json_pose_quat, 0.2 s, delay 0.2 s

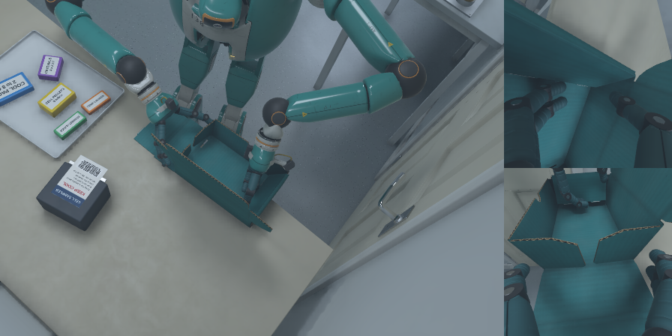R 447 63 882, 29 82 -50, 94 -33 0, 126, tips 0 -87 138, 12 86 139, -12 86 139. L 534 261 902, 59 3 -80, 80 7 59, 58, tips 0 38 145, 12 -37 146, -12 -37 146. Base. Camera 992 248 1963, -45 0 -89, -34 93 17
{"right": {"position": [0.447, 0.063, 0.882], "rotation": [0.287, -0.706, -0.502, -0.409], "gripper": 0.126, "thumb": [0.000, -0.087, 0.138], "index": [0.012, 0.086, 0.139], "middle": [-0.012, 0.086, 0.139]}, "left": {"position": [0.534, 0.261, 0.902], "rotation": [0.218, 0.644, 0.698, 0.225], "gripper": 0.058, "thumb": [0.000, 0.038, 0.145], "index": [0.012, -0.037, 0.146], "middle": [-0.012, -0.037, 0.146]}, "base": [0.000, 0.000, 0.000]}

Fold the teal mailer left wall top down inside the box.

{"right": {"position": [0.446, 0.063, 0.882]}, "left": {"position": [0.535, 0.260, 0.902], "index": [0.012, -0.038, 0.147], "middle": [-0.012, -0.036, 0.146]}}
